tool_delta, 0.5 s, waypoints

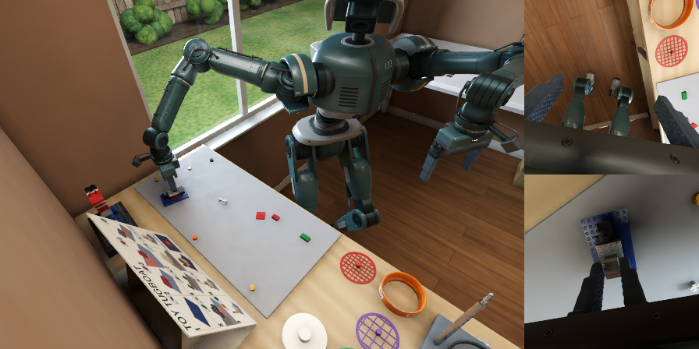R -359 727 737, 0 100 0, -47 0 88, 21. L 433 486 518, 0 100 0, -96 0 -28, 110. Base. Camera 797, -3 68 73, 100 4 0

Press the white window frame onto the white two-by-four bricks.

R444452487500499475521 L500500500500500500500 B500500500
